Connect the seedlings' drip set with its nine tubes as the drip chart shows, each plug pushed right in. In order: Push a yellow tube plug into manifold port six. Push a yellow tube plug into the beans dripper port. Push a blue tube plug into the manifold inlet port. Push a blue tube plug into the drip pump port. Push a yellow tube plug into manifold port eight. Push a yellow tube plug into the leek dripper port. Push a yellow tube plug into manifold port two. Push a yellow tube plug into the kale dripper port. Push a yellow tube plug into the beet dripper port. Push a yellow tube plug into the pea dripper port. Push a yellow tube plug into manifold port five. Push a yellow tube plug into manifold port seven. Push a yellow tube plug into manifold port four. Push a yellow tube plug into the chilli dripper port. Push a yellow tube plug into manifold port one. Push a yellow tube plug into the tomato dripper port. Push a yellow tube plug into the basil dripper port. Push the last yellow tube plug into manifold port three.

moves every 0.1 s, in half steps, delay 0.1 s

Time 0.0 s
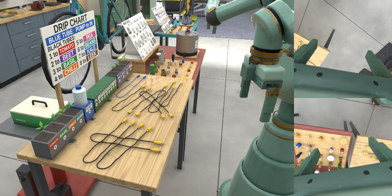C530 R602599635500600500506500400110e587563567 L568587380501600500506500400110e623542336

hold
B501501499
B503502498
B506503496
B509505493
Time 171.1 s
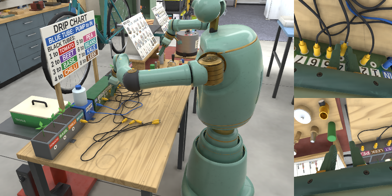C530 R521639642460591513469500405030e610595664 L448665545470595509469500405013e484607472

L494500500
L490500503
L490498504
L488498504
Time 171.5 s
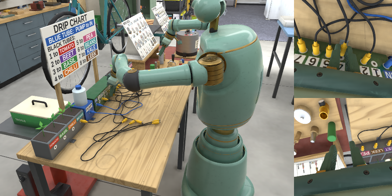C530 R521639642460591513469500405030e610595664 L446665546470595509469500405013e484608472

L483498504
L482498508502500501500
L482498508
L484500507
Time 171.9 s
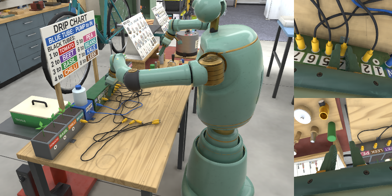C530 R522639642460591513470500405030e610595664 L443665546471595509470500405013e484608474

hold
hold
L495500502
L499500502
L502500501501500503500
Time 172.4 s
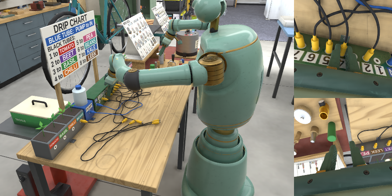C530 R522639642460591513469500405030e610595664 L442665547471595509470500405013e484608475

L504498502
hold
L504498502
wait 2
L504498502500500500510
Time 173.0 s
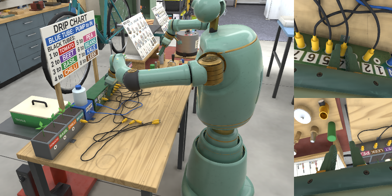C530 R521639642460591513469500405030e610595664 L442665547470595509470500405013e484608474

L504498502500500500508
hold
hold
L501494498
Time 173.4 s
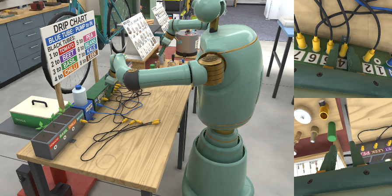C530 R521639642460591513469500405030e610595664 L443665547470595509470500405021e484608475

L503482497
L509462495500504500500
L515440491500510500500
L519440480500526500509
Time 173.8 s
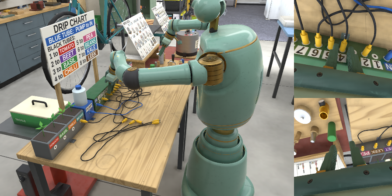C530 R521639642460591513469500405030e610595664 L444659546470595510468500405021e484606473

L529460466500550500500
L536482454500572500500
L541496448498586499500
L542502444498594499500
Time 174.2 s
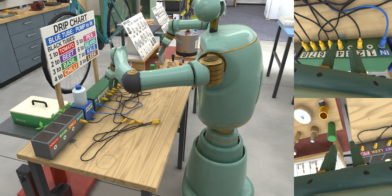C530 R521639642460591513470500405030e610595664 L451652538477595522431500427030e485604460

L543504442500596500500
L544504440500596500500
L544504440498594499500
L545506443498594499500
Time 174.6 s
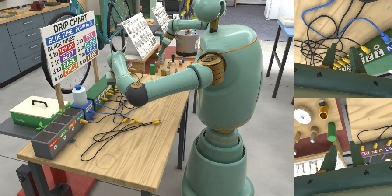C530 R521639642460591513470500405030e610595664 L460652526496595531400499491030e489609444

L545506443498596499500
L543504442498596499500
L544504440498596499500
L546504441498596499500
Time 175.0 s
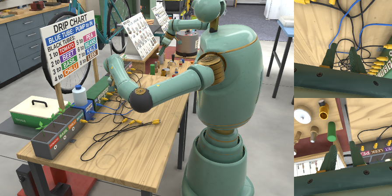C530 R521639642460591513469500405030e610595664 L470653513517595525419499559030e493611437

L546504441498596499500
L544504440498594499500
L544504440498596499500
L542506444498592499500
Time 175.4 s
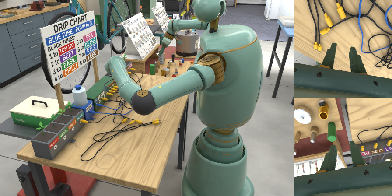C530 R521639642460591513469500405030e610595664 L479654500529595507478500598030e495611433

L539508447498584499500
L530516458498566499500
L519530475499542497500
L509534489499520497500
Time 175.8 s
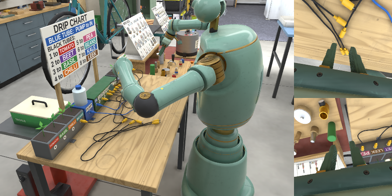C530 R521639642460591513469500405030e610595664 L487657490528595490533500594030e497612430

L504528495
L503516499500502500500
hold
hold
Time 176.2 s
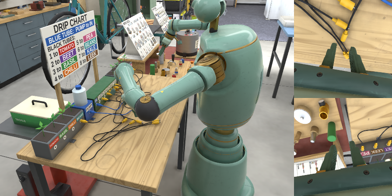C530 R521639642460591513469500405030e610595664 L487662489529595488539500592030e498616429

hold
L500504500500502500490
L500510500500504500500
L500524500500506500500
L500536500500506500500
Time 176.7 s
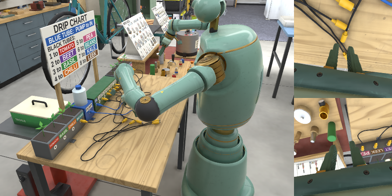C530 R521639642460591513469500405030e610595664 L487663489529595488540500592020e498616430

L500542500500504500500
L500540500
L502528501
L500514500
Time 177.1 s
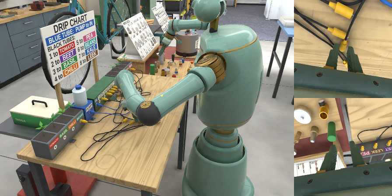C530 R521639642460591513469500405030e610595664 L487672489529595486543500590020e499622431

L501506498
hold
hold
hold
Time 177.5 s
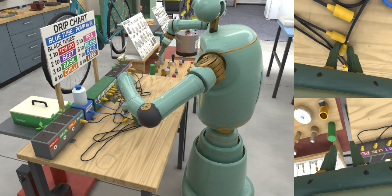C530 R521639642460591513469500405030e610595664 L487674489528595486543500590020e500624431

L500498500500500500480
hold
hold
hold
hold
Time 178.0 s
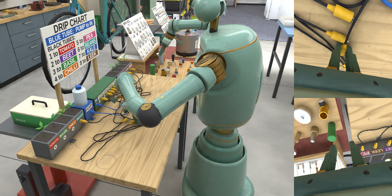C530 R521639642460591513469500405030e610595664 L487674489528595486543500590013e500624431

hold
hold
L502490501
L500476500
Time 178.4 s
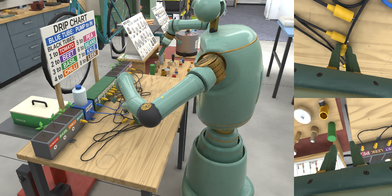C530 R521639642460591513469500405030e610595664 L487674489528595486543500590013e500624431

L499450497500496500500
L494426493500488500500
L479420487500468500500
L463430479499446497500
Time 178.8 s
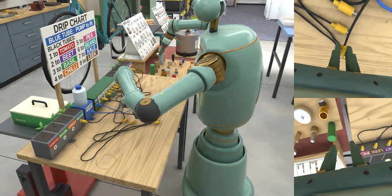C530 R521639642460591513469500405030e610595664 L486664489528595488539500592013e498616429

L449456471500426496500e512474475
L442480468502416496500
L440494467502412496500
L438498466501410498500
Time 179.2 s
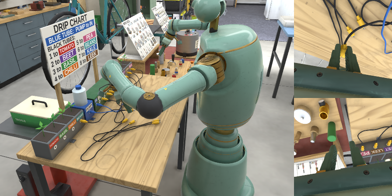C530 R521639642460591513470500405030e610595664 L476653483533594504487500599013e501609424

L438498466501410498500
L437498468501410498500
L437500468503412499500
L436500465502412501500
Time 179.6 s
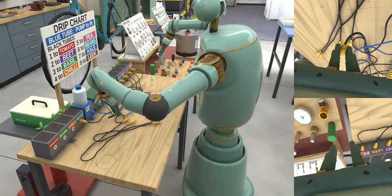C530 R521639642460591513469500405030e610595664 L462653476525594525427501568013e505608418

L436500465502410501500
L438498466502410501500
L438498466502410501500
L437500468504410502500
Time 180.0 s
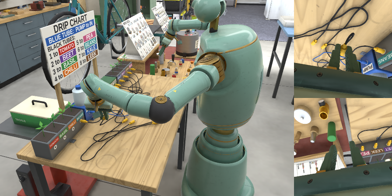C530 R521639642460591513469500405030e610595664 L448653468503593537400501506013e509607414

L436500465503410503500
L436500465501410503500
L437500468501410503500
L440504473501414503500
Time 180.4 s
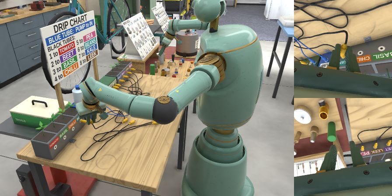C530 R521639642460591513469500405030e610595664 L434653461478592532419501441013e511607412

L449518488501426503500e479502520
L462532504498442504500e478504523
L478542521498466504500
L493546534499486502500
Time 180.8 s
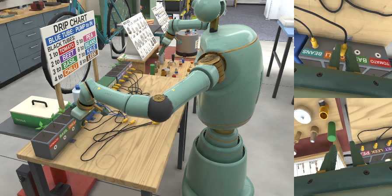C530 R521639642460591513469500405030e610595664 L422657457463592515464501407013e507607416

L499534528
L502518516
L501506507
L501502503
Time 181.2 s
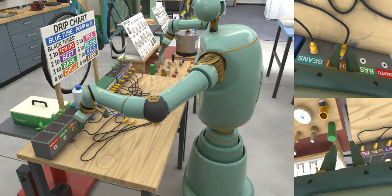C530 R521639642460591513470500405030e610595664 L421664462461591512470500405013e504610419

hold
hold
L500500500501500503500
L497500501
L495500502500500504500
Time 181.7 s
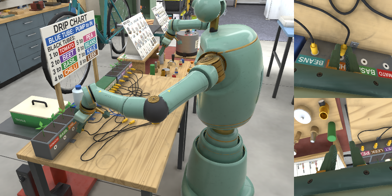C530 R521639642460591513469500405030e610595664 L421665463461591513470500405013e504610419

L492500503502498505500
L490498504
L487498505
L483498506
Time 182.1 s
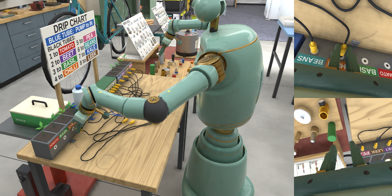C530 R521639642460591513469500405030e610595664 L419665463458590513470500404013e504611420

L481498505
L483498506
L484498507
hold
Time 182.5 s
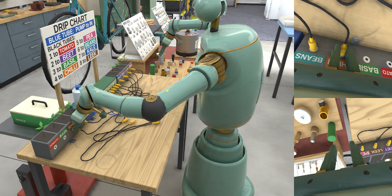C530 R522639642460591513470500405030e610595664 L417665464459590513470500404013e502612423

hold
L495498502
L499498502
L501498503
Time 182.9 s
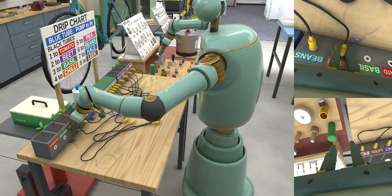C530 R522639642460591513469500405030e610595664 L416665464459590513470500404013e502612423

L504498502
hold
hold
L504498502500502500510
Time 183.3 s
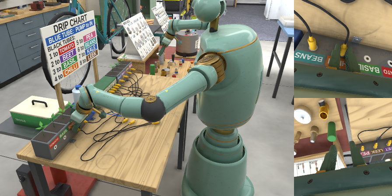C530 R521639642460591513469500405030e610595664 L416665464458590513471500404013e502612422

L504498502500502500508
L503496499
L503490499
L504476500
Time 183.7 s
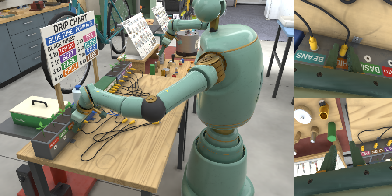C530 R521639642460591513469500405030e610595664 L417665464458590513470500405021e502611422

L509454499500504500500
L519438501500510500509
L537448515499530497500
L554468526497552497500
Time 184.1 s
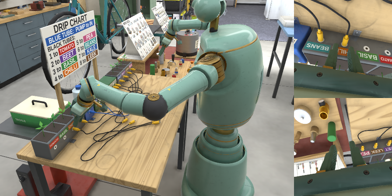C530 R521639642460591513469500405030e610595664 L420654465459590516464500407030e504608420

L567488538498572495500
L577500544496586494500
L582504549495590496500
L584506549495590496500
